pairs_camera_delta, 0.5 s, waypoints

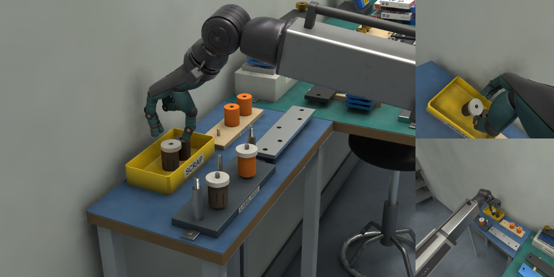R -67 -13 1130, 4 89 46, -88 -19 44, 46, tips 14 17 122, 24 78 123, 6 78 123, -9 31 75, -18 32 67. Base. Camera 575, -4 -89 -45

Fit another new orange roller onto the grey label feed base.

position x=+113 y=-77 z=+131 rotation rx=+0.0 ry=+0.3 rz=+0.3 grip=+1 thumb thumb_x=+0 thumb_y=+0 thumb_z=+0 index index_x=+0 index_y=+0 index_z=+0 middle middle_x=+0 middle_y=-1 middle_z=+0 ring ring_x=+0 ring_y=+0 ring_z=+2 little little_x=+0 little_y=+0 little_z=+3 | base forward=+0 left=+0 turn_left=+0.0
